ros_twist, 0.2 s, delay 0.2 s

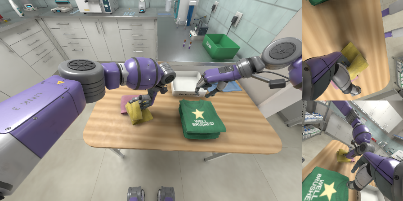R 447 -219 993, 4 13 -99, 26 96 14, 17, tips 15 25 124, 15 69 126, 7 44 74, -10 40 66. L 462 82 887, -24 92 -31, -8 30 95, 42, tips 15 -8 124, 15 -86 125, 6 -44 74, -10 -40 66. Base. Head 0 52. Camera 161 0 1310, 62 0 -78, 0 -100 0

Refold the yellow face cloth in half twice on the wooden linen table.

right_twist: {linear: {x: 0.000, y: 0.000, z: 0.000}, angular: {x: 0.00, y: 0.00, z: 0.00}}
right_gripper: {position: 0.017}
right_thumb: {thumb_x: 0.000, thumb_y: 0.000, thumb_z: 0.000}
right_index: {index_x: 0.000, index_y: 0.000, index_z: 0.000}
right_middle: {middle_x: 0.000, middle_y: 0.000, middle_z: 0.000}
right_ring: {ring_x: 0.000, ring_y: 0.000, ring_z: 0.000}
left_twist: {linear: {x: 0.002, y: -0.001, z: 0.001}, angular: {x: 0.00, y: 0.00, z: 0.00}}
left_gripper: {position: 0.048}
left_thumb: {thumb_x: 0.000, thumb_y: 0.000, thumb_z: 0.000}
left_index: {index_x: 0.000, index_y: 0.000, index_z: 0.000}
left_middle: {middle_x: 0.000, middle_y: 0.000, middle_z: 0.000}
left_ring: {ring_x: 0.000, ring_y: 0.000, ring_z: 0.000}
cmd_vel: {linear: {x: 0.000, y: 0.000}, angular: {z: 0.00}}
head: {pan: 0.00, tilt: 0.00}
